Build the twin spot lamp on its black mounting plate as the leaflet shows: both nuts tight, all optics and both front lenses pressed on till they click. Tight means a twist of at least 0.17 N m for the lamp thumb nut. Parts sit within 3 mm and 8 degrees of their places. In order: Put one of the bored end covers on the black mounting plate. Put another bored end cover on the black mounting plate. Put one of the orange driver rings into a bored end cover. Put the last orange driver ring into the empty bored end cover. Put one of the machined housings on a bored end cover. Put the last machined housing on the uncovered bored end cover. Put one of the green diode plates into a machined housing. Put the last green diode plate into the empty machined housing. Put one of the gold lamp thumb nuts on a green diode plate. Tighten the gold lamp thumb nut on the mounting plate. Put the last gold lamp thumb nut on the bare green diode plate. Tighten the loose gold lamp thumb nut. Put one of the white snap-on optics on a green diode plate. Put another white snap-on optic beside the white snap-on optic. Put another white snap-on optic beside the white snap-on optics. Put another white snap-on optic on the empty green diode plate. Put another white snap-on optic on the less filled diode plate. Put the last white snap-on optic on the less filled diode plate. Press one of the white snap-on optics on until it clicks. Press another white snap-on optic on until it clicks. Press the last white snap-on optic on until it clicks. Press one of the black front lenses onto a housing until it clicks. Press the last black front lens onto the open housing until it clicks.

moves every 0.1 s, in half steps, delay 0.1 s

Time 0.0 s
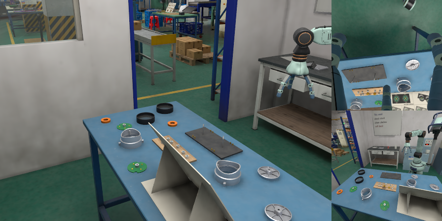C523 R645616573500600501483501401142t500418647i571541647m429541647e730554552

hold
R500496500
R500486500e500486500
R500474500e500472500
R500462500e500462500
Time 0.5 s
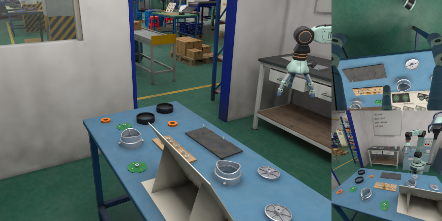C523 R645613573500600501483501401142t500418647i571541647m429541647e730554552

R500452500e500460500
R500446500e500460500
R498452501e500460500
R498458501e500460500
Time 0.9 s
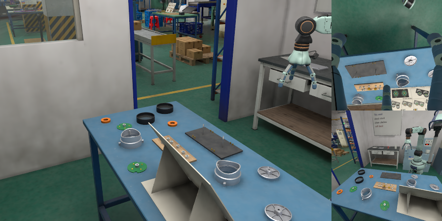C523 R645603573500600501483501401142t500418647i571541647m429541647e730545552

R500458500e500458500
R500458500e502458499
R500458500e500458500
R498458501e500458500
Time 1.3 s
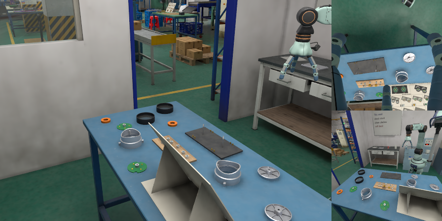C523 R645594573500600501483501401142t500418647i571541647m429541647e730536552

R497456499501500502500e502456499
R499458498e502454499
R500460500e500454500
R500462500e500454500
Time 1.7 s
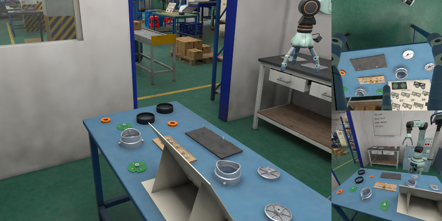C523 R645583573499600501483501401142t500418647i571541647m429541647e731524552

R498470501e498456501
R500480500499500498500e498458501
R502494499e498474501
hold
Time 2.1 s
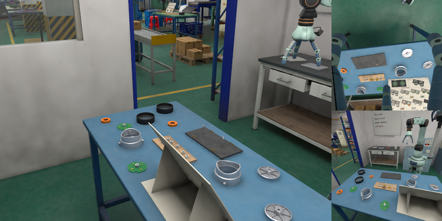C523 R645578573499600501483501401142t500418647i571541647m429541647e730517552

hold
hold
hold
hold
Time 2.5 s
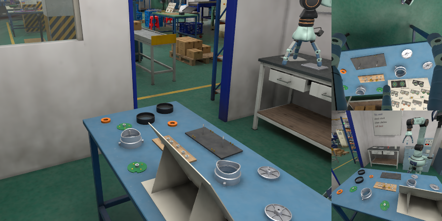C523 R646579573500600501483501401142t500418647i571541647m429541647e730516552

B502498503
B505495508
B509490515
B513485521
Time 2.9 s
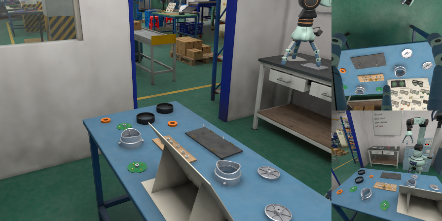C523 R644579572500600501485501401142t500418647i571541647m429541647e730516553

B517481528
B521477534
B525474538
B528471543
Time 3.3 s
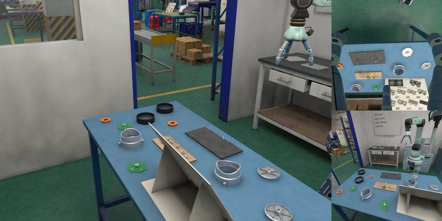C523 R636579575500600501494501400142t500418647i571541647m429541647e724516562

B530469548
B531467550
B533466553
B534465554
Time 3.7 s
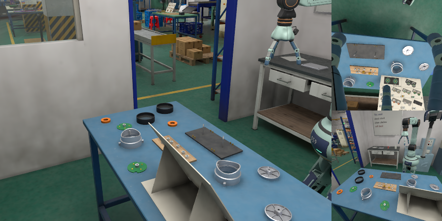C523 R623579577499600501508501400142t500418647i571541647m429541647e712516576

B535464555
B535464554
B534466553
B533467552
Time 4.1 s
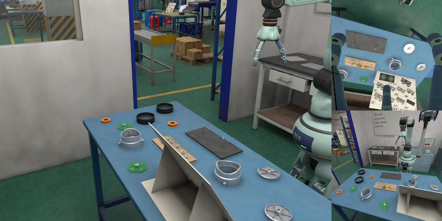C523 R607579576499600501525501403142t500418647i571541647m429541647e695516590

B530469548
B528470544
B525473540
B522476536
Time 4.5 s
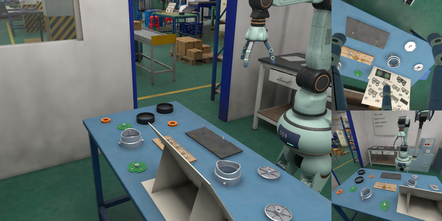C523 R594579573499600501538501408142t500418647i571541647m429541647e679516600

B518480530
B515484524
B511489517
B506493511
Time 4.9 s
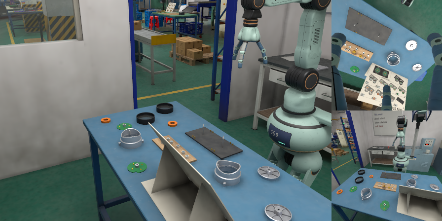C523 R586579571499600501546501411142t500418647i571541647m429541647e667516605

hold
hold
hold
hold
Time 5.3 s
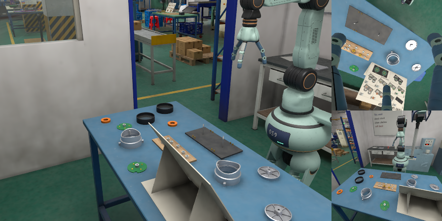C523 R586579570499600501547501412142t500418647i571541647m429541647e665516606

hold
hold
hold
hold
R502500471500514500500t500512500i490494500m510494500
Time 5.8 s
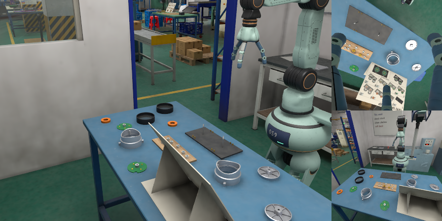C523 R585579570499600501547501412142t500418647i571541647m429541647e665516606

R505500438502530499500
R508500411501542497500t500511500i491495500m509495500
R512500393499550498500t500507499i491495499m509495499
R512500386500554500500t500506500i492496500m508495500
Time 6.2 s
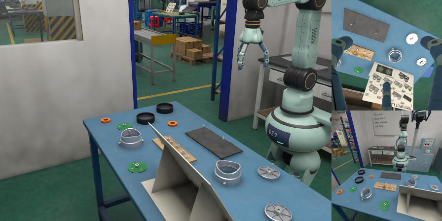C523 R586579558500600501529501404124t500430647i561535647m439535647e661516604

R513500383500556500500t500505500i497498500m503498500
R514500380497556499500t500504500
R512500381497556499500t500504501i488493500m512493500
R511500380497556499500t500500499i497499500m503499500
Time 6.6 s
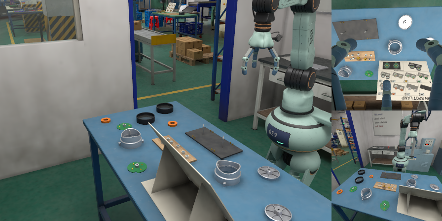C523 R590579530500600502483502401111t500437647i556532647m444532647e648520590

R511500380498556501500t500501500i498499500m502499500
R513500379498558501500i504502499m496503499
R513502379497558499500
R511502380497556499500t500501500
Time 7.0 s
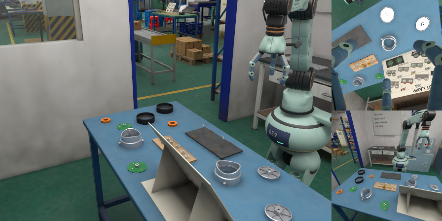C523 R592578507500600501448501415105t500438647i551530647m449530647e642525577

R509502381500556500500
R511510384500554500500
R510520389498552501500
R508542399496554500500
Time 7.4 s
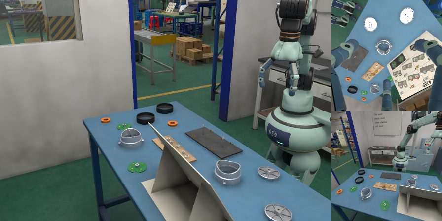C523 R595579482500600501418501443106t500439647i553530646m447531646e635539554

R506568412496556500500
R505590431498556501500
R503604452502556499500
R502612474502556499500
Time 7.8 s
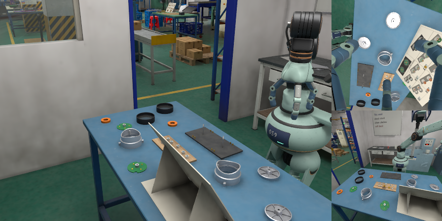C523 R596593463500600500402500481106t500439647i553530646m447531646e632558537

R499618487500556500500
R500620491498556501500
R501618493498556501500
R501620493498558501500
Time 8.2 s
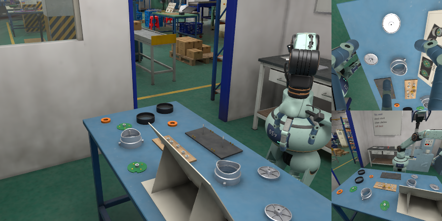C523 R597618458501600501403500523106t500439647i553530646m447531646e633558537

R501618493498556501500
R500616491500556500500
R500616491500556500500
R501608493498550501500
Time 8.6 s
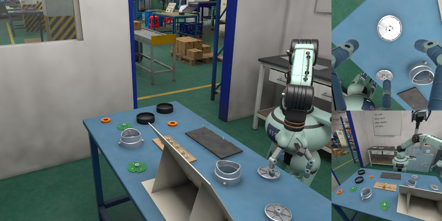C523 R597644456501600500422500562106t500439647i553530646m447531646e631564534

R502594495499544503500
R500574496501536502500
R500558496500528500500
R501534497500516500500
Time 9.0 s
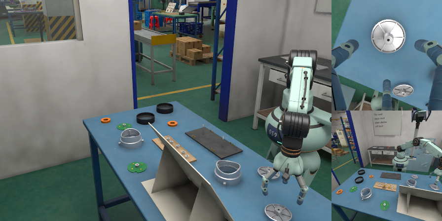C523 R597665455500600501447499585106t500439647i553530646m447531646e630573529

R500512500498506501500
hold
hold
R492520490
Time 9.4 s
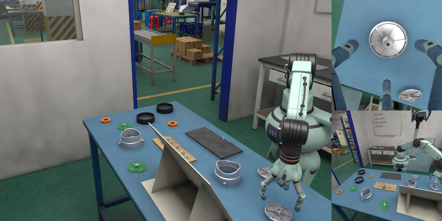C523 R597670454500600500453500588106t500439647i553530646m447531646e630574529

R483542482
R485554485
R493550492
R499540498
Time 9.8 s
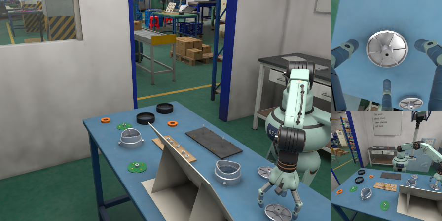C523 R595677452500600500453500588106t500439647i553530646m447531646e628583526

R500530500
R500516500
hold
hold
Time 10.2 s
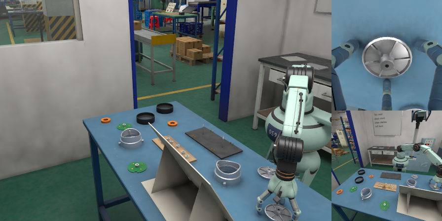C523 R595684452500600500453500588106t500439647i553530646m447531646e628587525

R500500500
Rt500506500i495497501m505497501
hold
Ri495497500m505497500
Ri496498500m504498500
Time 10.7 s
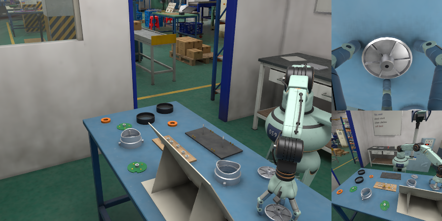C523 R595684452500600500453500588099t500443647i550529647m450529647e628587525

Ri496498500m503498500
Rt500501500i496498500m504497500
Rt500502500i496498500m504497500
Rt500503500i496498500m504497500
Rt500504500i500500499m500500499
Rt500504500i501500500m500501500
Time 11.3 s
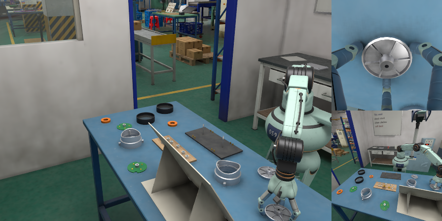C523 R595684452500600500453500588088t500446647i544526647m455525647e628587525

Rt500505500m500501500
Rt500503500i494496500m506496500
Rt500509499i485491498m515491498
Rt500516498i477487496m523486496
R500498500t500517497i477487495m523487495
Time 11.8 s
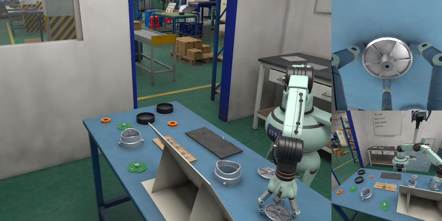C523 R595684452500600500453500588084t500450647i543524646m457525646e628587525

R500488500t500517497
R499474503
R495452516
R491432533
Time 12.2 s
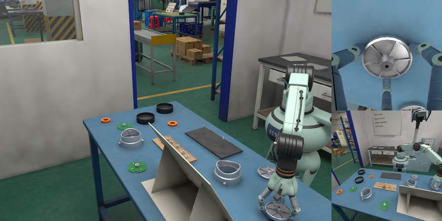C523 R595680452500600500453500588083t500450647i543524646m457525646e628585526

R484418554
R480420575
R475442596
R471470610
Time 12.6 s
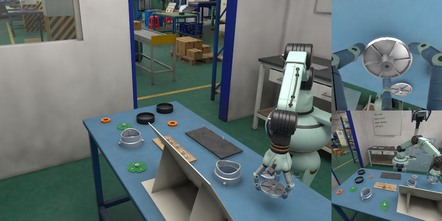C523 R591664465499600499453501588083t500450646i543524646m457525646e627566534

R469486618
R467494619
R468498620
R468500620
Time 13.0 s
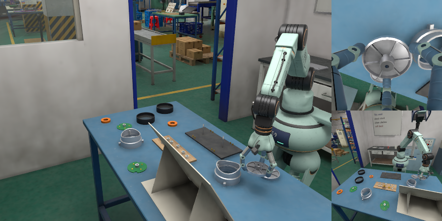C523 R584662491500600499453501588083t500450646i543524646m457525646e625550549

R469498618
R467498619
R469498618
R469500618
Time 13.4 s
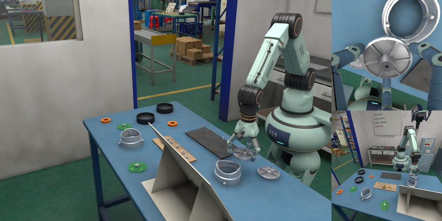C523 R577661517500600499453501588083t500450646i543524646m457525646e622541562

R469500618
R467500619
R468498616
R467498619m521486495
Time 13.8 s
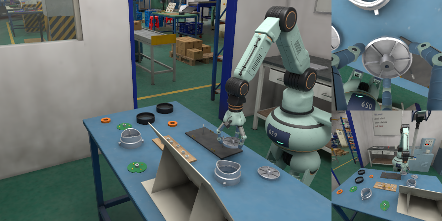C523 R570662543500600499453501588083t500450646i543524646m457525646e620536575

R469498618
R468498616
R466500617
R466500617
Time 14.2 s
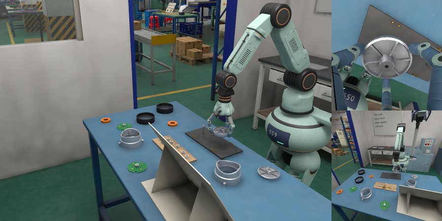C523 R564661568500600499453501588083t500450646i543524646m457524646e618533586

R467500619
R468500616
R470500603
R474498590
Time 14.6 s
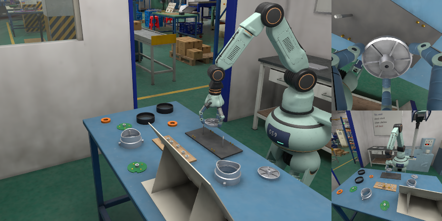C523 R557662594500600499453501588083t500450646i543524646m457524646e614533597

R478498572
R484500554
R490500528
hold
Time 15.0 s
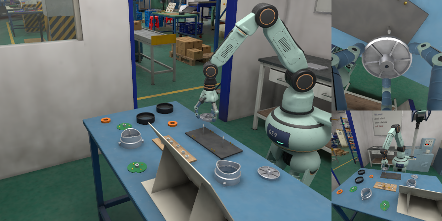C523 R553662608500600500453500588083t500450646i543524646m457524646e612534604

hold
hold
R494500489
R485500476
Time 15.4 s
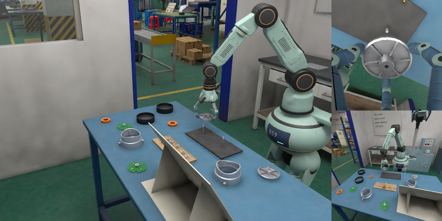C523 R553662608500600500453500588083t500450646i543524646m457524646e611534605

R479500466
R478500464
R483502468
R485502476i479487496
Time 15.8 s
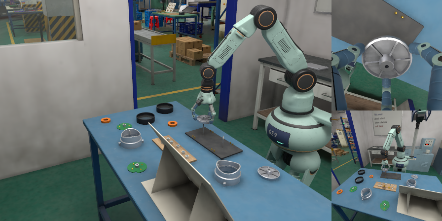C523 R548662601500600501453500588083t500450646i543524646m457524646e609536602

R491506487
R494508494
R498510496
R502510499
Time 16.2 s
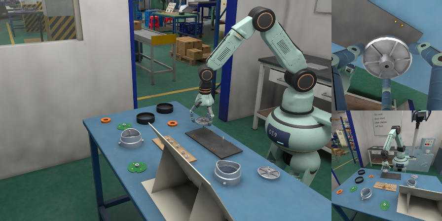C523 R546663598500600500453500588083t500450646i543524646m457524646e607538600

R503512501
R500516500
R500524500
R500534500
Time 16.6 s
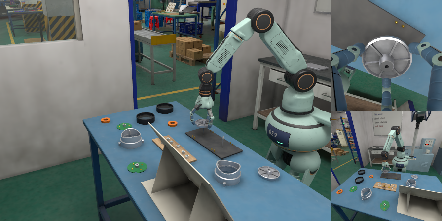C523 R546667598500600500453500588083t500450646i543524646m457524646e606539600

R500540500
R500540500
R500540500
R500536500
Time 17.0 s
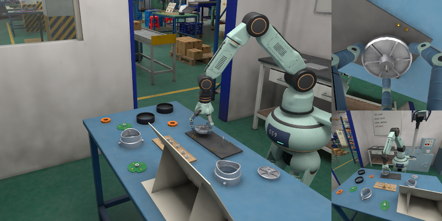C523 R546676598500600500453500588083t500450646i543524646m457524646e601544600

R500526500
R500516500
hold
hold
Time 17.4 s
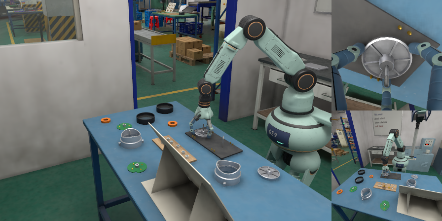C523 R546681598500600500453500588083t500450646i543524646m457524646e597547599

hold
R500500500t500513498i484490497m517490497
Rt500504500i495496500m506497500
Rt500499500i501501500m499501500
Rt500497500i503502500m497502500
Rt500495500i504503500m496502500
Rt500487500i511507500m489507500
Rt500489500i509506500m491506500
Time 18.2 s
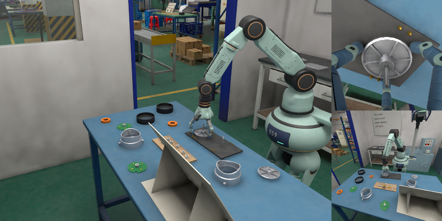C523 R546681598500600500453500588095t500443647i548527647m452527647e597547599

Rt500494500
Rm498501500
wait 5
R500498500
R500492500
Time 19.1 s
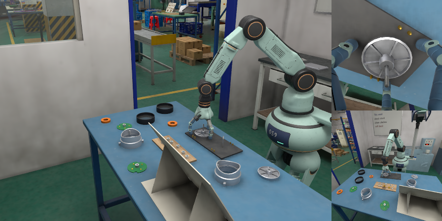C523 R546681598500600500453500588110t500437647i555531647m446531647e597547599

R500482500
R500472500
R507468496
R531472481
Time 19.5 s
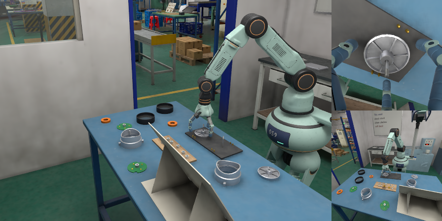C523 R547676598500600500453500588110t500437647i555531647m446531647e599545600

R558480461
R582484446
R595484441
R601486442
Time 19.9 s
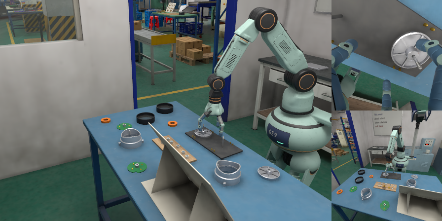C523 R563672587500600500453499588110t500437647i555531647m446531647e611536594

R604490445
R606494448
R605496446
R595498436
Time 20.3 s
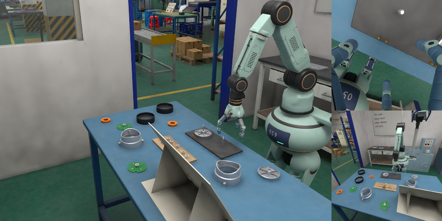C523 R583670577499600500453499588110t500437647i555531647m446531647e620530590

R583500422
R562502406
R539500394
R526500385
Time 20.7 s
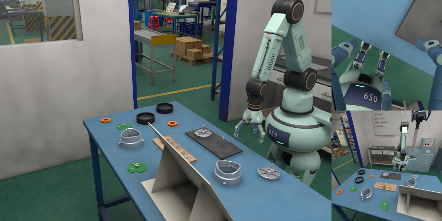C523 R600670556499600501453499588110t500437647i555531647m445531647e630528579

R519502382
R517502381
R514500385
R513500395
